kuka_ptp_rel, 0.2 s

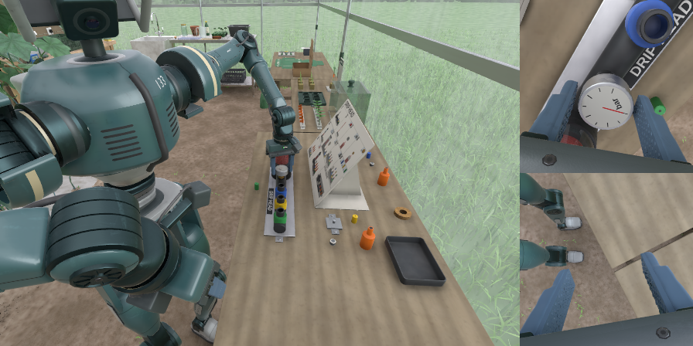R joints 123 59 -121 118 -56 64 -52, 381 -173 303, -6 43 -90, 99 16 1, 66. L joints 40 103 -78 127 -106 54 -15, 238 430 102, 0 0 -100, -71 -70 0, 55. Torso joints 493. Base. Camera 579 -326 648, -41 72 -56, 87 49 -1

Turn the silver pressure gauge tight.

L: PTP_REL {A1 0.32, A2 -0.08, A3 -0.21, A4 -0.04, A5 -0.08, A6 0.15, A7 21.95}
